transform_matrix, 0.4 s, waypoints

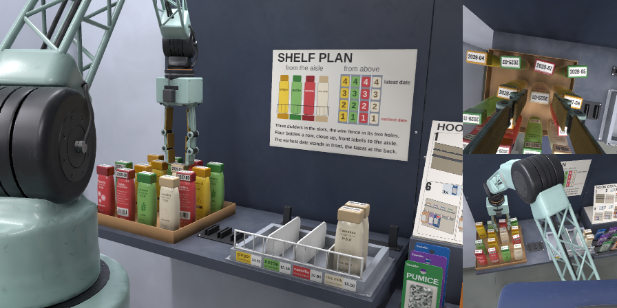R 797 347 189, 0 0 -100, 0 -100 0, 62. Base. Camera -308 -500 453, 84 51 -18, 52 -86 2
matrix: 1.000 -0.001 0.000 0.797 -0.001 -1.000 -0.004 0.347 0.000 0.004 -1.000 0.189; gripper: 0.062
base: 0.000 0.000 0.000

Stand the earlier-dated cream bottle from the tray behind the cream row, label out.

matrix: 1.000 0.008 0.000 0.797 0.008 -1.000 -0.004 0.346 0.000 0.004 -1.000 0.168; gripper: 0.059
